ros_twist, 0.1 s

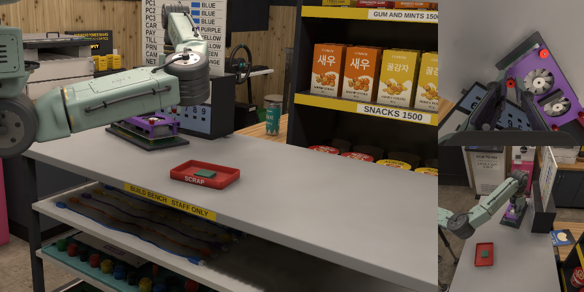R 761 147 113, 0 0 -100, -70 71 0, 13. Base. Camera -123 -876 400, 69 66 -29, 70 -72 4

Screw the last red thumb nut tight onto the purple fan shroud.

twist: {linear: {x: -0.001, y: 0.003, z: -0.033}, angular: {x: 0.00, y: 0.00, z: 0.00}}
gripper: {position: 0.008}
cmd_vel: {linear: {x: 0.000, y: 0.000}, angular: {z: 0.00}}
